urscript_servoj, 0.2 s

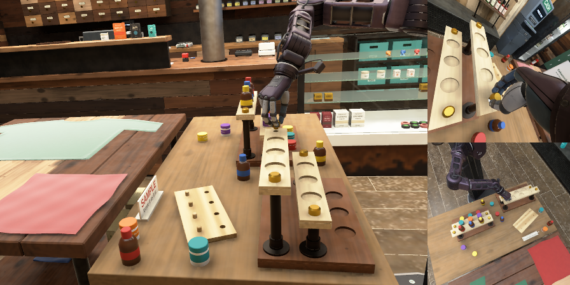R joints 105 58 -121 111 61 -42 51, 519 -194 204, 0 1 -100, 95 30 1, 14, tips 13 25 104, 20 49 105, 5 54 105, -9 36 47, -18 35 43. Torso joints 724. Base. Camera 987 562 477, -33 -88 -34, -92 38 -7
servoj([1.8310, 1.0067, -2.1051, 1.9430, 1.0705, -0.7311, 0.8945])
rq_move(210)
set_thumb([0.013, 0.025, 0.104])
set_index([0.020, 0.049, 0.105])
set_middle([0.005, 0.054, 0.105])
set_ring([-0.009, 0.036, 0.047])
set_little([-0.018, 0.035, 0.043])
set_torso([0.724])
set_base([0.000, 0.000, 0.0000])

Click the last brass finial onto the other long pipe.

servoj([1.8292, 1.0062, -2.1048, 1.9452, 1.0661, -0.7326, 0.8990])
rq_move(253)
set_thumb([0.015, 0.041, 0.098])
set_index([0.019, 0.041, 0.102])
set_middle([0.005, 0.045, 0.101])
set_little([-0.018, 0.035, 0.042])
set_base([0.000, 0.000, 0.0001])
